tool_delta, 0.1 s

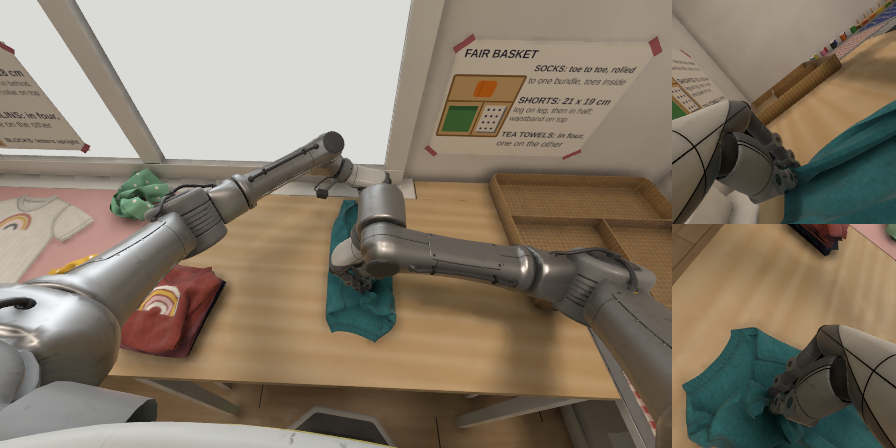R 58 599 300, 41 91 -10, -88 42 21, 0, tips 17 40 135, 25 52 135, 7 52 136, -11 51 132. L 132 619 543, 39 92 -5, -91 40 11, 0, tips 17 -41 134, 26 -54 136, 8 -55 137, -11 -51 132. Base. Head 9 52. Camera 1494, 0 79 62, 100 0 0

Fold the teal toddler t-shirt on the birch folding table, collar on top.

R500501500500500500501t505538481i494482491m499491494r500504500 L500501500497500500500t505463481i493521490m497513492r500497500 B500500500
